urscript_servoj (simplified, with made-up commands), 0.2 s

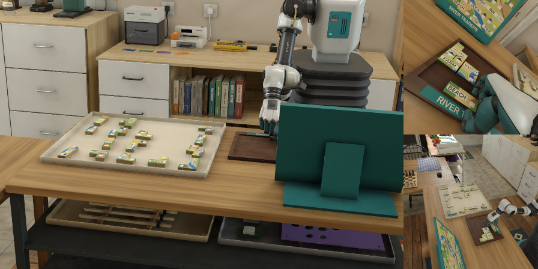R joints 23 8 100 6 -83 8, 546 -274 11, -3 4 -100, 99 -11 -3, 20, tips 17 22 107, 17 70 108, 6 44 64, -10 42 57, -22 41 51. Torso joints 282. Base. Camera 2394 -489 708, -94 -2 -35, -3 100 3
servoj([0.4039, 0.1396, 1.7472, 0.1051, -1.4494, 0.1395])
rq_move(201)
set_thumb([0.017, 0.022, 0.107])
set_index([0.017, 0.070, 0.108])
set_middle([0.006, 0.044, 0.064])
set_ring([-0.010, 0.042, 0.057])
set_little([-0.022, 0.041, 0.051])
set_torso([0.282])
set_base([0.000, 0.000, 0.0000])

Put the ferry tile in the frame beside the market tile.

servoj([0.4100, 0.1406, 1.7571, 0.1058, -1.4649, 0.1404])
rq_move(203)
set_index([0.017, 0.071, 0.108])
set_middle([0.006, 0.044, 0.070])
set_ring([-0.010, 0.040, 0.062])
set_little([-0.022, 0.040, 0.055])
set_base([0.000, 0.000, -0.0004])
